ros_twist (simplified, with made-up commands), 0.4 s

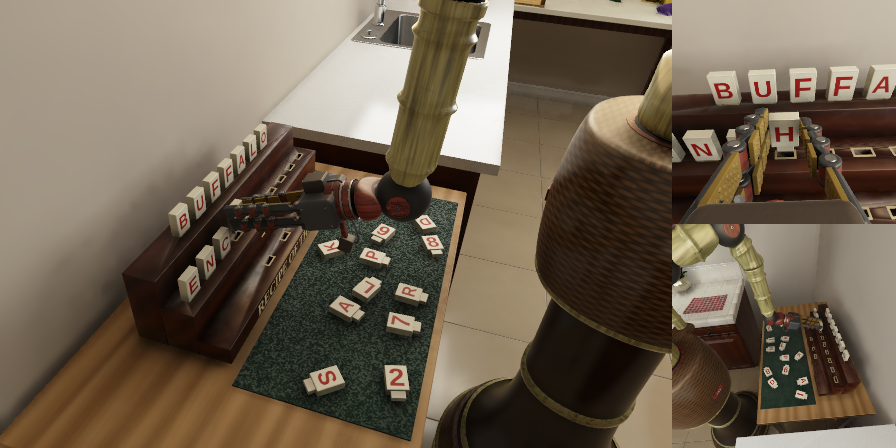R 588 482 148, 89 31 -34, 33 -94 0, 33. Camera 76 970 645, 45 -67 -60, -81 -59 5

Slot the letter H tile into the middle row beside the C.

twist: {linear: {x: -0.002, y: -0.001, z: -0.010}, angular: {x: 0.00, y: 0.00, z: 0.00}}
gripper: {position: 0.025}
